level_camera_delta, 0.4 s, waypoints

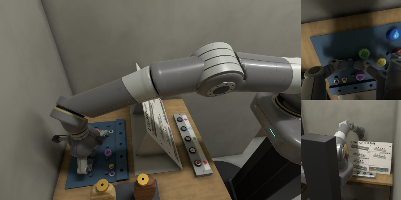R -211 607 348, 1 100 5, 4 -5 100, 13, tips 0 -19 158, 30 119 162, 0 17 160, -30 125 157. Base. Camera 1451, 3 64 77, 100 -4 0

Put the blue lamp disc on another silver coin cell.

R500499500500500500489t500505500i500505495m500495500r500499500 B500500500
